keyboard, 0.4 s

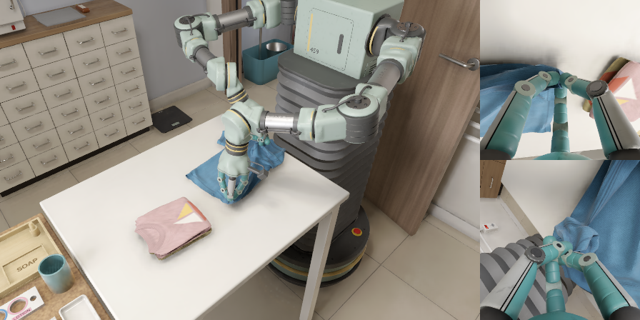R 72 708 920, 49 83 -26, -66 55 52, 14, tips 0 11 141, -19 6 135, -2 -14 141. L -30 753 738, -12 99 -12, -7 -13 -99, 0, tips 0 8 148, 8 -4 149, -7 -3 149. Base. Camera 1642, 0 65 76, 100 0 0

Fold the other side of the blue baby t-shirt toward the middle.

R> a14 f13 w12 k7 l7 z23 L> a7 r2 w7 k7 l8 z42
